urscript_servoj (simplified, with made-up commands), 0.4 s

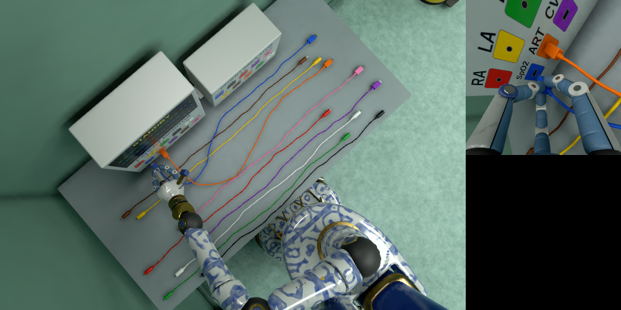R joints -78 71 -59 96 133 3 115, 654 296 62, 84 -5 -54, -54 3 -84, 7, tips 0 -5 143, 13 2 147, -16 4 147. Torso joints 551. Base. Camera 454 125 1274, 6 -5 -100, -66 -75 0
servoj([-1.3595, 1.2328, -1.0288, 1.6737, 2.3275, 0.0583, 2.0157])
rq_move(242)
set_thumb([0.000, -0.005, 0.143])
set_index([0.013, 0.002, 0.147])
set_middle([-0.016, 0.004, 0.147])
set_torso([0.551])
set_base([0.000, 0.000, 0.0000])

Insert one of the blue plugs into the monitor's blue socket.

servoj([-1.3297, 1.2331, -1.0191, 1.6474, 2.3245, 0.0623, 2.0145])
rq_move(255)
set_thumb([0.000, -0.002, 0.141])
set_index([-0.005, -0.003, 0.137])
set_middle([0.003, -0.002, 0.137])
